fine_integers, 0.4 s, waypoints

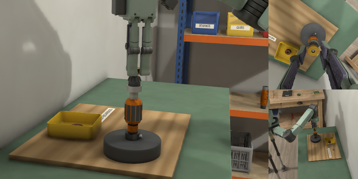R 669 -46 1022, 0 0 -100, -53 85 1, 35. Camera 502 691 1160, 21 -95 -24, -97 -23 3
66880,-4649,102197,8675,-30162,-82,3504

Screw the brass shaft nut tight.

66884,-4664,102217,8902,-30107,-87,1908
